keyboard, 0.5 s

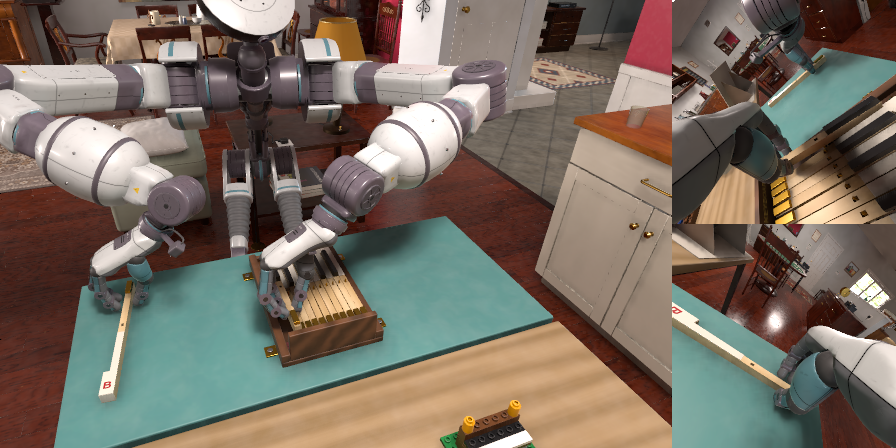R -419 626 686, -11 99 5, -96 -9 -25, 20, tips 21 37 153, 30 78 155, 6 79 155. L -80 575 622, 1 98 -20, 94 6 34, 7, tips 22 -45 154, 31 -71 156, 6 -72 155. Base. Camera 651, 1 54 84, 100 -1 0

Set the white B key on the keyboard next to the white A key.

L> f12 w1 k1 l1 x7
